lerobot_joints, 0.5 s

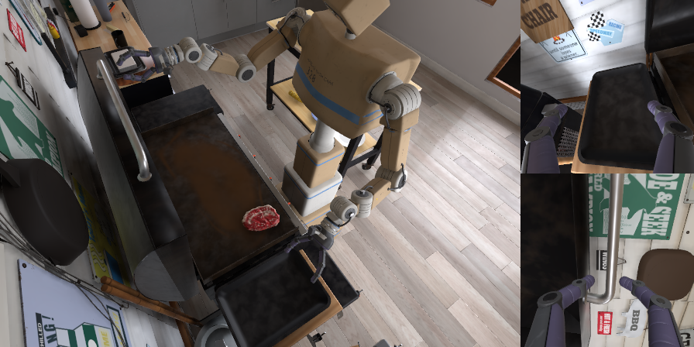R joints 56 5 -6 76 -1 -43 8, 735 -285 1487, 100 -1 -1, 1 0 100, 36, tips 0 -27 146, 0 26 147. L joints -3 23 14 106 -18 -49 104, 489 474 1114, 80 22 -56, 7 -96 -27, 121, tips 0 69 146, 0 -69 147. Torso joints 757. Camera 764 653 2056, -30 -49 -82, -86 51 1
{"right_j1.pos": 56.2, "right_j2.pos": 4.8, "right_j3.pos": -5.6, "right_j4.pos": 76.4, "right_j5.pos": -0.6, "right_j6.pos": -42.8, "right_j7.pos": 7.6, "right_grip.pos": 28, "right_thumb_x.pos": 0.0, "right_thumb_y.pos": -26.8, "right_thumb_z.pos": 146.0, "right_index_x.pos": 0.0, "right_index_y.pos": 25.7, "right_index_z.pos": 146.7, "left_j1.pos": -2.9, "left_j2.pos": 22.6, "left_j3.pos": 14.4, "left_j4.pos": 105.7, "left_j5.pos": -18.2, "left_j6.pos": -49.4, "left_j7.pos": 104.2, "left_grip.pos": 96, "left_thumb_x.pos": 0.0, "left_thumb_y.pos": 69.1, "left_thumb_z.pos": 145.8, "left_index_x.pos": 0.0, "left_index_y.pos": -68.6, "left_index_z.pos": 146.7, "t1.pos": 756.9}

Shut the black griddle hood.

{"right_j1.pos": 58.3, "right_j2.pos": 4.6, "right_j3.pos": -5.8, "right_j4.pos": 71.1, "right_j5.pos": -0.2, "right_j6.pos": -37.4, "right_j7.pos": 7.4, "right_grip.pos": 29, "right_thumb_x.pos": 0.0, "right_thumb_y.pos": -26.7, "right_thumb_z.pos": 146.4, "right_index_x.pos": 0.0, "right_index_y.pos": 26.7, "right_index_z.pos": 146.9, "left_j1.pos": -2.9, "left_j2.pos": 22.6, "left_j3.pos": 14.4, "left_j4.pos": 105.7, "left_j5.pos": -18.2, "left_j6.pos": -49.5, "left_j7.pos": 104.2, "left_grip.pos": 96, "left_thumb_x.pos": 0.0, "left_thumb_y.pos": 69.1, "left_thumb_z.pos": 145.7, "left_index_x.pos": 0.0, "left_index_y.pos": -69.5, "left_index_z.pos": 146.2, "t1.pos": 756.9}
